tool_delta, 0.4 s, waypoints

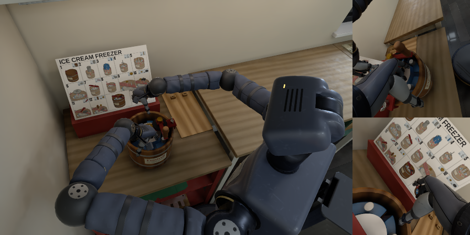R -122 847 741, -2 100 0, -70 -1 71, 69, tips 15 -11 123, 15 104 124, 6 44 74, -10 40 66, -21 39 60. L -71 848 513, -5 100 -7, -63 -9 -77, 69, tips 15 10 123, 15 -104 124, 6 -44 74, -9 -40 66, -21 -39 60. Base. Camera 1063, 5 78 62, 100 -6 0

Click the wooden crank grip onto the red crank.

R500500500500500500499t500500500i500500500m500500500r500500499l500500500 L500493535500500500499t500500500i500501501m500500501r500500500l500500500 B500500500
